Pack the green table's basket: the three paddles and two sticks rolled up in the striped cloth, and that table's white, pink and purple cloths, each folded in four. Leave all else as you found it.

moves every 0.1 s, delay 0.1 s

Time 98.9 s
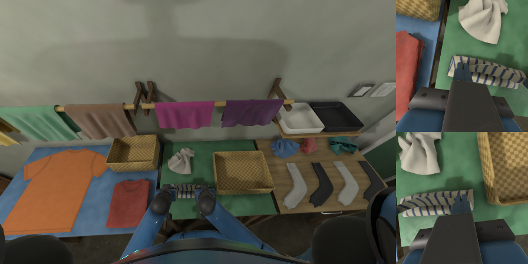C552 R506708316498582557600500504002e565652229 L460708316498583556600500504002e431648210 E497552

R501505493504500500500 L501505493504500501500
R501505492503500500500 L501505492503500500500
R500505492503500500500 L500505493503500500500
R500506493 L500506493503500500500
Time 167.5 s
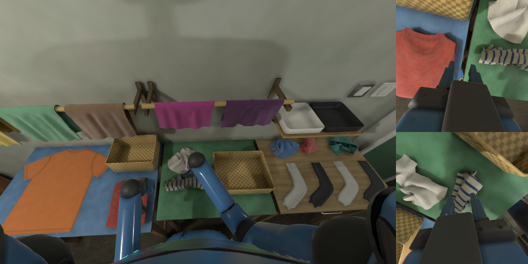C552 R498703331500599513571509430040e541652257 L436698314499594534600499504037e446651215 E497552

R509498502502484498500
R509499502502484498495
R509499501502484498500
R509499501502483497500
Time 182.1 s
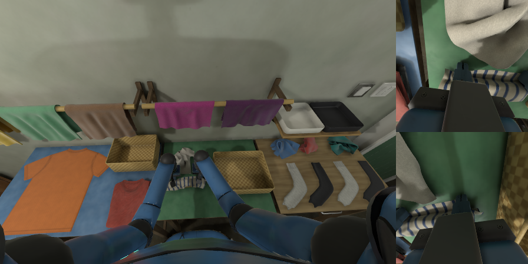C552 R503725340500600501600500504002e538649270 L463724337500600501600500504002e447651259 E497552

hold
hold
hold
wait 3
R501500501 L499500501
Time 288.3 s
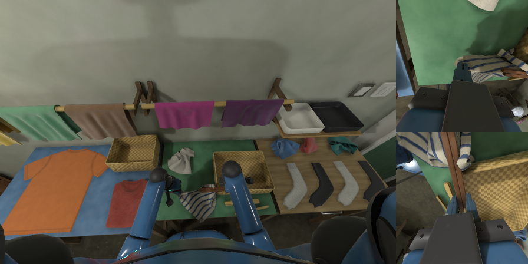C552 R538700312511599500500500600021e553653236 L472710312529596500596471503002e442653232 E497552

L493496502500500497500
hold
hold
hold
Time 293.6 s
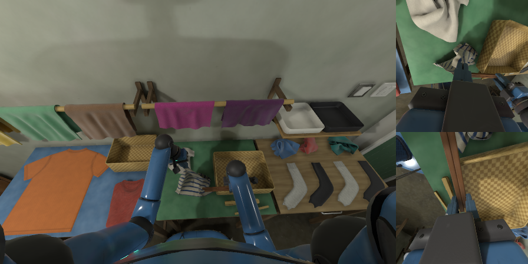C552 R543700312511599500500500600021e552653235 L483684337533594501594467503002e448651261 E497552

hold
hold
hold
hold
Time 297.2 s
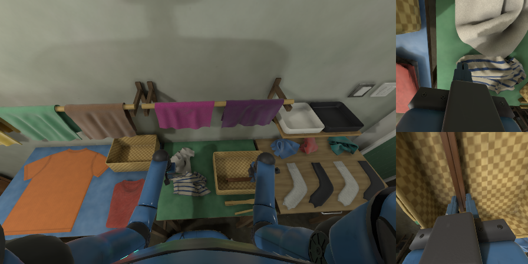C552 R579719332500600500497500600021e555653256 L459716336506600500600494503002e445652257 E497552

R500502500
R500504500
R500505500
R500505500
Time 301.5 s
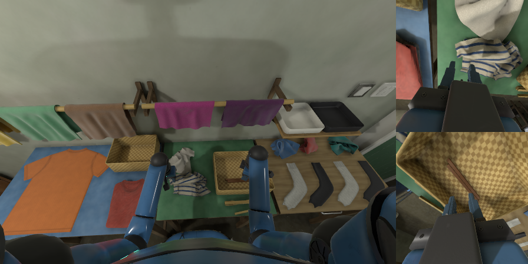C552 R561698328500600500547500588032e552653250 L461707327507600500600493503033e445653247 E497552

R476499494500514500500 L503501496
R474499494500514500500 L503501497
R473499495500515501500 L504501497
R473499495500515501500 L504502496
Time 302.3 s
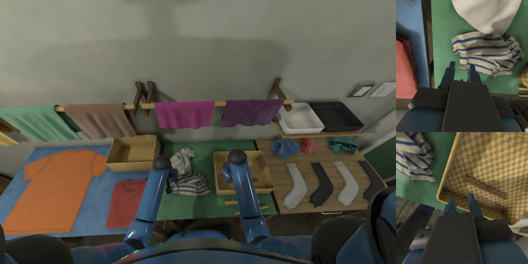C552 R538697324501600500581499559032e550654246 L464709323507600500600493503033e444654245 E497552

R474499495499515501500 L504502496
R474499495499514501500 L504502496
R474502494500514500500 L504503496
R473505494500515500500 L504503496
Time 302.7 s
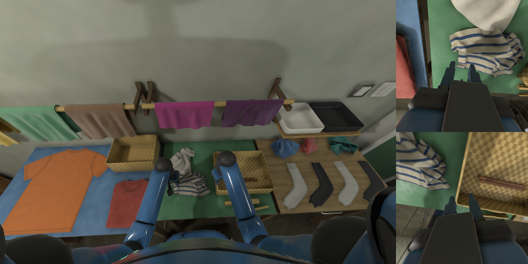C552 R526697321500600500592500539032e550654247 L465710322507600500600493503033e444654243 E497552

R472508494500516501500 L505504495
R474511494500515501500 L505505495
R479513495500512501500 L504506495
R485516497500510500500 L502507496
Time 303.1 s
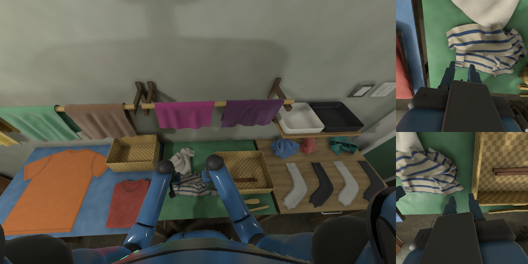C552 R516700319500600500598500519032e549654248 L467711320507600500600493503033e444654242 E497552

R492523498500507500500 L502509498
R497529499500504501500 L501511498500500501500
R499530499500502501500 L501511499
R499526499 L501510499500500501500
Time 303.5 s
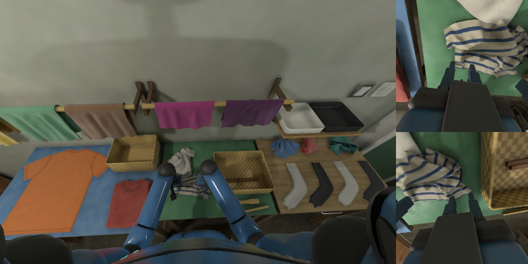C552 R510711318500600500600500505032e548654248 L468716318506600500600494503033e444654241 E497552

R499515499501501500500 L500505500
R500504500
R500500500500500500500
R500500500
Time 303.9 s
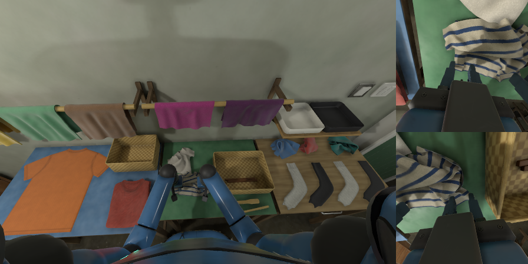C552 R510718318500600500600500504032e548654248 L468718318505600500600495503033e444654241 E497552

hold
R501502499 L501502499500500501500
R501504499 L501505499
R500505499 L501505499499500501500
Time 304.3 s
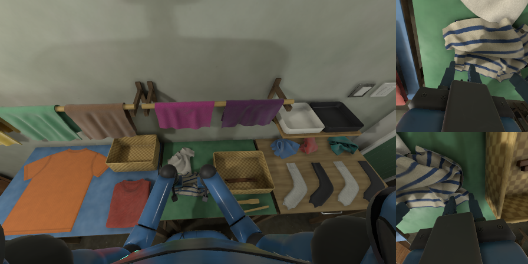C552 R510719317500600500600500504032e548654248 L469719318504600500600496503033e444654241 E497552

R500505499 L502504500500499502500
R500505499 L502505500500500502500
R501505499 L501506499
R501505499 L501505499500500501500
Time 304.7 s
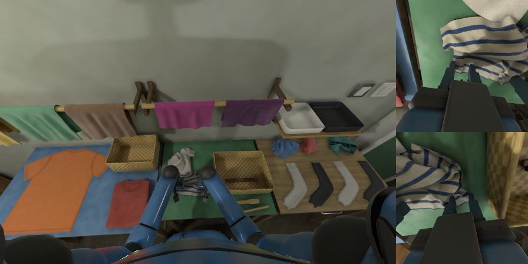C552 R510722317500600500600500504032e548654247 L469722318502600500600498503033e444654242 E497552

R501505499 L501505499500499502500
R500503499 L501504499
hold
R500500500
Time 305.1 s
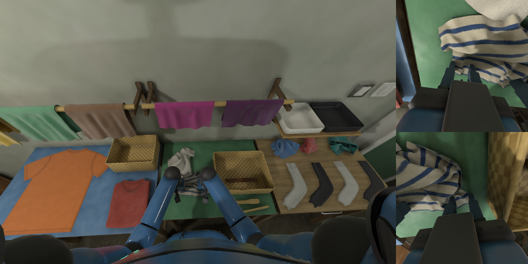C552 R510723317500600500600500504032e548654247 L470724317500600500600500504033e444654243 E497552

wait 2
R500500500
R500501500 L500501500
L500502500
R500501500 L500502500
L500502500
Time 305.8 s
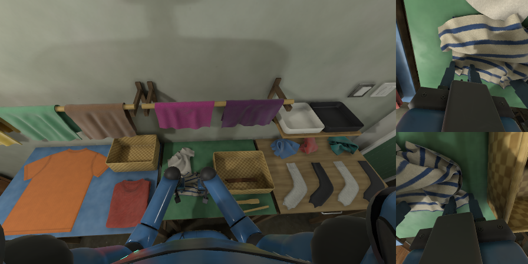C552 R510724317500600500600500504032e548654247 L470724317500600500600500504033e444654243 E497552

L500502500500500500497
R499501500500500500495 L501502500500500500504
hold
R499501500500500500490 L501503500500500500490
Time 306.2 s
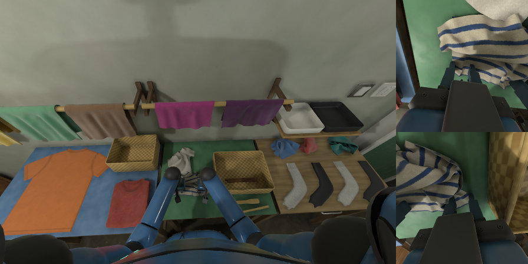C552 R510724317500600500600500504032e548654248 L470725318500600500600500504033e445654243 E497552

R499501500500500500490 L502503500
R499501500500500500490 L502502499500500500496
R498501500500500500497
R498502500500500500492 L501502499500500500496
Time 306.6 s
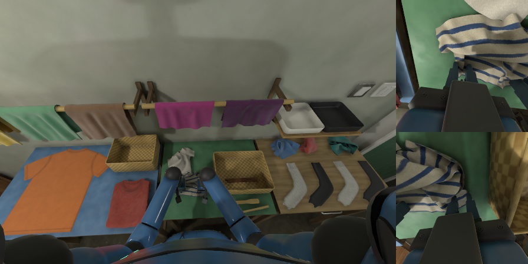C552 R510724317500600500600500504019e548654248 L470725318500600500600500504019e445654243 E497552

L502502500
R499502499499500500497 L502503500499501500496
hold
R499502500500500500497 L501502500500500500497
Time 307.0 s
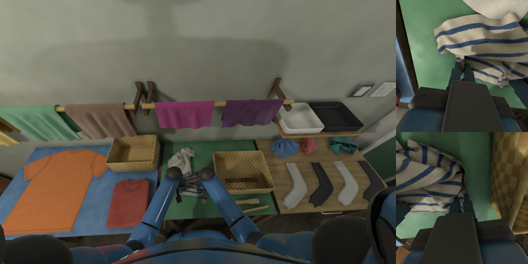C552 R509725317500600500600500504012e548654248 L471725318500600500600500504012e445654244 E497552

R499503500
R499503500499500500497 L501502500500500500497
R499502499 L502503500
L502502500
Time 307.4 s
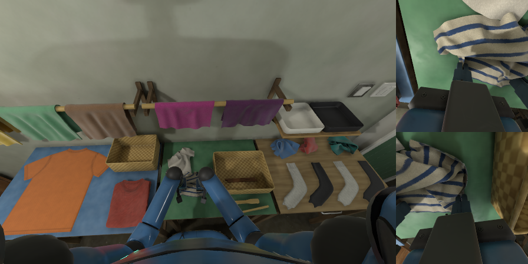C552 R508724317500600500600500504002e548654249 L472725318500600500600500504002e445654244 E497552

R499503500500500500500
L501503500
hold
L501502500
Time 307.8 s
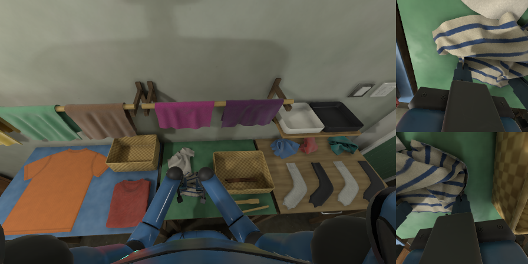C552 R508725317500600500600500504002e548654249 L472725318500600500600500504002e445654244 E497552

R500502499
hold
hold
hold
R500488500501500501500 L497488500502500498500
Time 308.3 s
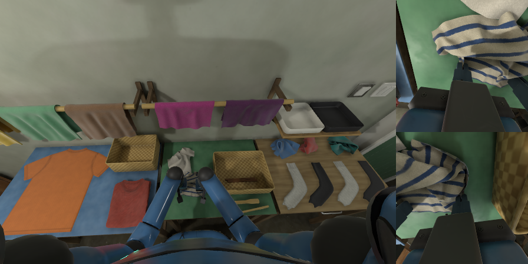C552 R508724317500600500600500504002e548654249 L472724318500600500600500504002e445654244 E497552

R500472501503500503500 L495472500504500497500
R499462503505500504500 L494462501506500497500
R498459503506500503500 L494459501507501497500
R498459504508500502500 L494459501508501498500
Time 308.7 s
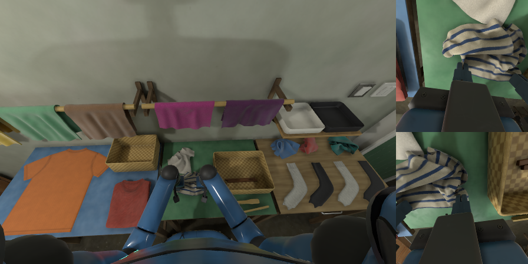C552 R507714317496600505600504504002e550654245 L470714318503600505600496504002e443654238 E497552

R498461506509500502500 L494461503509500499500
R498463507510500502500 L495462505510500499500
R498463509511500501500 L496463507512500500500
R498463508512500501500 L497463507512500501500
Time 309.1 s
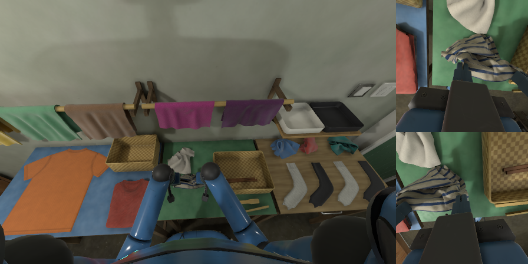C552 R506694320493598521600506505002e552654242 L468694319506597521600493502002e441653233 E497552

R498464507512500501500 L497463506512500501500
R498463507513500501500 L497462506513500500500
R499461507513500500500 L497461506513500500500
R499461507513500500500 L497462506513500501500
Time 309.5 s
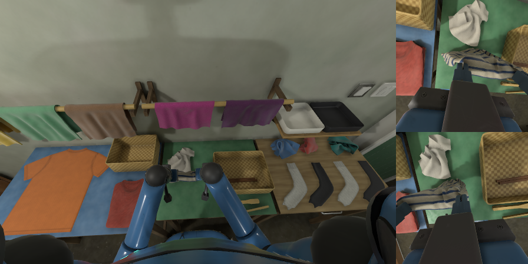C552 R506678324492592539600507506002e553654240 L466677322506591540600493501002e440653229 E497552

R499463507513500501500 L497463507512500501500
R499469505511500501500 L498469506510500500500
R499477504508500500500 L499476504508500500500
R499487502 L500487502505500501500
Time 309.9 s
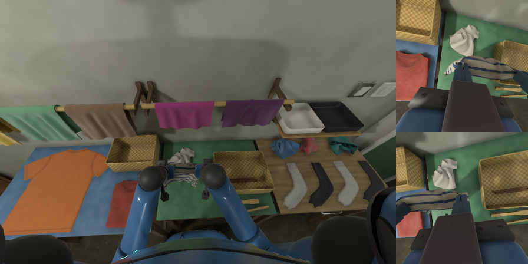C552 R505664326491584553600506507002e553654240 L465664325506584554600494500002e439653227 E497552

R500496501501500500500
hold
hold
hold
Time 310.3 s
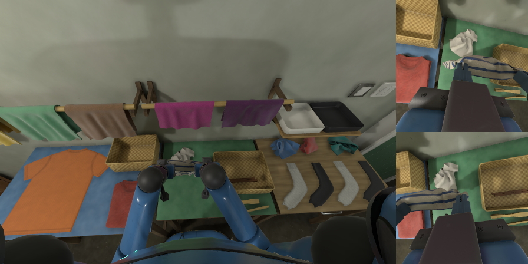C552 R505660327491582556600506507002e553654240 L465660325505582557600494499002e439653227 E497552

hold
hold
hold
hold
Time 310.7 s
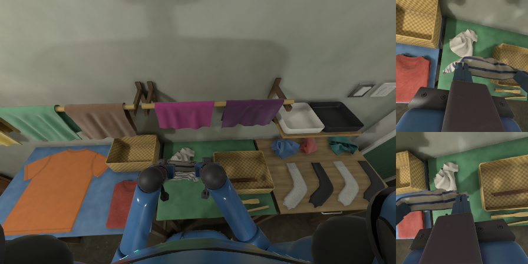C552 R505660327491582556600506507002e553654240 L465660325505582557600494499002e439653227 E497552

hold
hold
hold
hold
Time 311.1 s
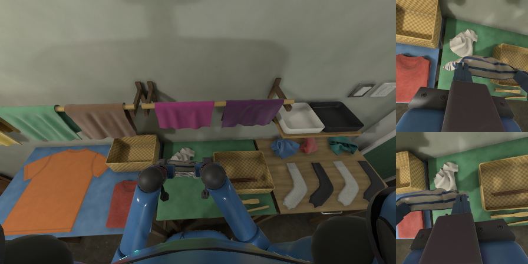C552 R505660327491582556600506507002e553654240 L465660325505582557600494499002e439653227 E497552

hold
hold
R499502510501500499500 L499502510500499500500
R498504520501501498500 L498505520500499501500
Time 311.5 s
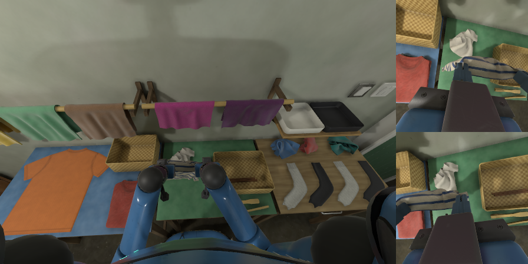C552 R505661327491582556600505507002e553654240 L465661326505582557600494500002e439653227 E497552

R498507524 L498507524500499502500
R498509523500501499500 L498509523500499502500
R499513517499501499500 L499514517498499501500
R500517510497500499500 L499518510497499500500
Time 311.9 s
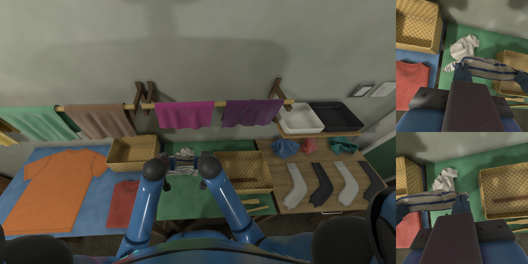C552 R504664337494582557600503506002e549654245 L465664335502582557600497501002e442654234 E497552

R500521505495500500500 L500521505495500500500
R500522503494500500500 L500522503494500500500
R500521500494500500500 L500521499494500499500
R500519496494500500500 L500519495494500499500
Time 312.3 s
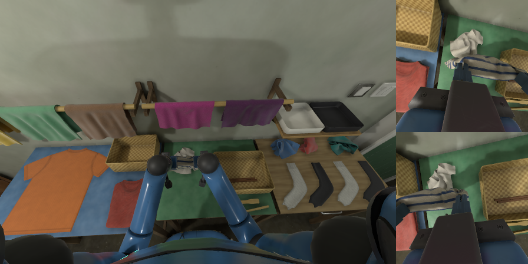C552 R504674340495587550600503506002e548654248 L465674338502587550600497502002e443654238 E497552

R500517490494500500500 L500517490494500500500
R501516485495500499500 L501515486495500500500
R501515482495500500500 L501515483495500500500
R501515481494500500500 L501515481494500500500
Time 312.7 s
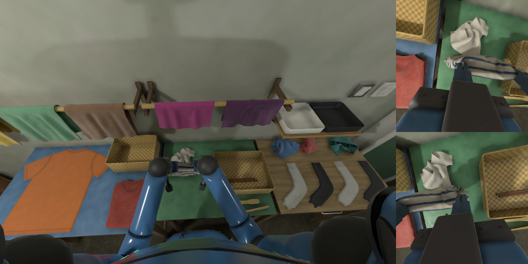C552 R505682335495591542600503505002e548654246 L465682333502591542600496502002e442654236 E497552

R501516481494500500500 L501516481494500500500
R501517482494500500500 L501517482494500499500
R501518482494500499500 L501518482494500499500
R501518482493500499500 L500518482493500500500
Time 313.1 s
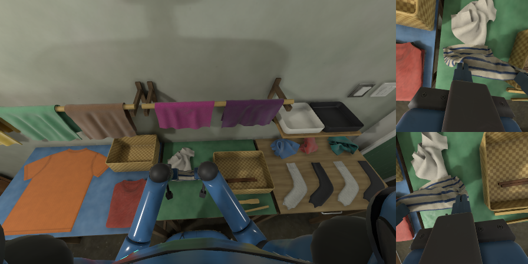C552 R505689326495594534600503505002e551654243 L465689325503594534600496503002e441653232 E497552

R501518482493500500500 L501519481493500500500
R501519481493500500500 L501519481493500499500
R501520479493500500500 L501520480493500499500
R501520479493500500500 L501519480493500500500
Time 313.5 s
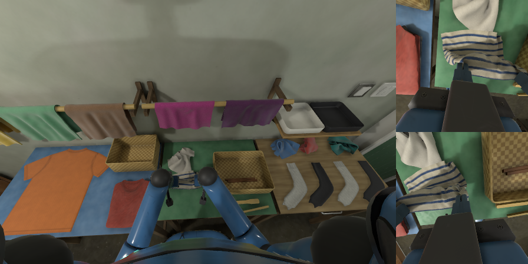C552 R505697319496597525600503504002e553654240 L465697318503597525600496503002e440653228 E497552

R501519480493500500500 L501519480493500500500
R501519480493500500500 L501519479494500500500
R501519479494500500500 L501519479494500500500
R501518479494500499500 L501518479494500499500
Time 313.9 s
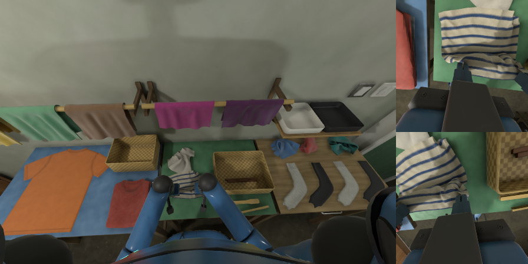C552 R505707309496599513600504504002e555653237 L466707307503599514600497504002e438652224 E497552

R501518479493500499500 L501518479493500499500
R501518479494500500500 L501518479494500500500
R501517480494500500500 L501517480494500500500
R501515481494500500500 L501515481494500499500
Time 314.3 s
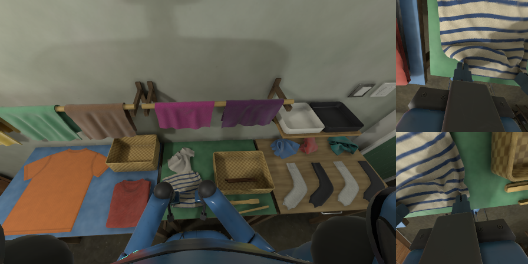C552 R506715299497600504600503503002e557653235 L466715298503600504600497504002e437652221 E497552

R501513481494500500500 L501513481494500499500
R501511482495500500500 L501511482495500500500
R501509485496500500500 L501509485496500500500
R501507488496500500500 L501507488496500500500
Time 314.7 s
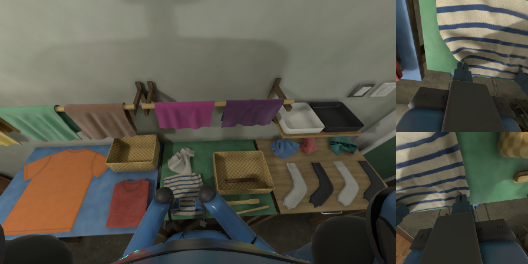C552 R506721291497600496600503503002e559653233 L466721290504600496600496504002e435651219 E497552

R500504493 L500504493
R500501498
hold
hold
hold
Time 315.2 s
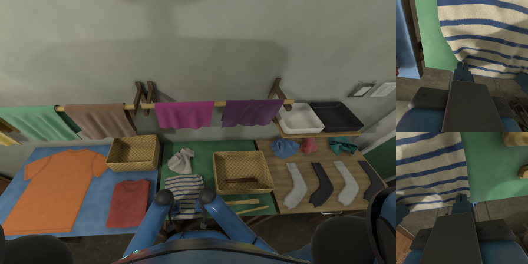C552 R506722289497600493600504503002e560653233 L466722287504600493600497504002e435651218 E497552

R501502500500499498500 L499502500500501502500
R502505500500499497505 L498504500500501503505
R503503500500500498500 L497503499500501502500
R504501500500500499514 L497501499500500501514
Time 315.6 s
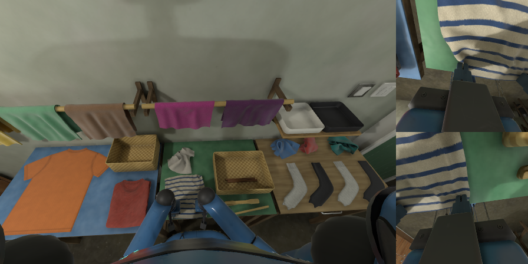C552 R507723289499600493600501504002e559653233 L466723287501600493600499503002e435651219 E497552

R504500500 L496500500
R505500500500500500526 L496500500500500500518
R505500500 L495500499
R505500500500500500509 L495500500500500500507
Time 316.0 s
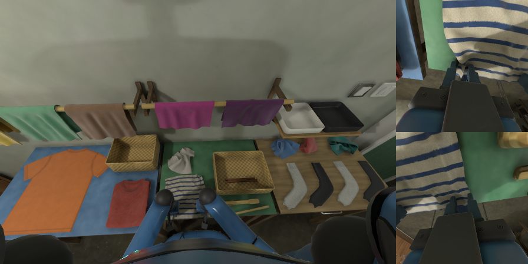C552 R509723289500600493600501504028e560653233 L464724287501600493600500503028e435651218 E497552

R505500500 L495500500
R504499500 L496499500500500500503
R504499501 L496499500
R504499501500500500504 L496499500
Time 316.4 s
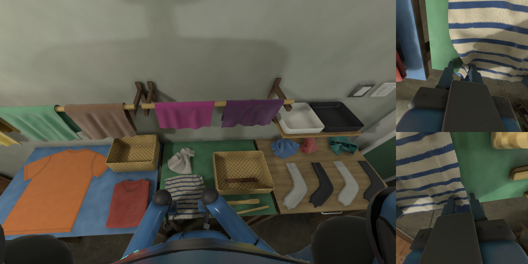C552 R511723289500600493600501504036e560652231 L462723287501600493600500503039e436651217 E497552

R503499500 L496499500
R502499500 L497499500
R502499500
hold
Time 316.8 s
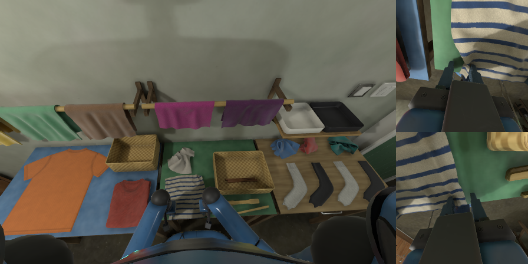C552 R512723289500600493600501504040e560652231 L460723287501600493600500503039e436651216 E497552

hold
hold
R501482503500495500500 L498483501500500498500
R502465507500491500500 L496469503501500495500
R504465509501489500500 L495472504501500494500
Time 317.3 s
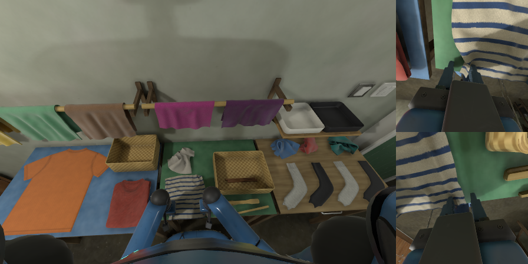C552 R513720289500600493600501507040e560652230 L460720287502600493600498504039e436650216 E497552

R507472510501488500500 L494481503500500496500
R510476511501487501500 L494486504500500497500
R511478512502487501500 L494489505501500496500
R513481513502487500500 L494490504501499496500
